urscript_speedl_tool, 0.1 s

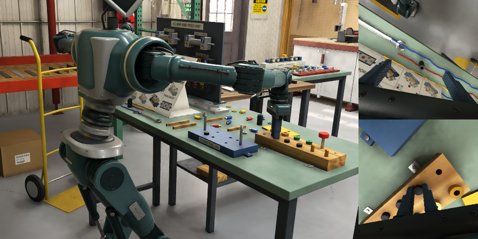R 367 452 1399, 0 100 -1, -10 1 99, 19. L -240 332 1881, 0 100 0, -81 0 58, 110. Base. Camera 506, 1 28 96, 100 -3 0

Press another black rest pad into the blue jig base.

speedl(in_tool([0.000, 0.000, 0.000, 0.00, 0.00, 0.00]), a=5) # right
rq_move(254) # right
speedl(in_tool([0.000, 0.000, 0.000, 0.00, 0.00, 0.00]), a=5) # left
rq_move(0) # left
set_base([0.000, 0.000, 0.00])
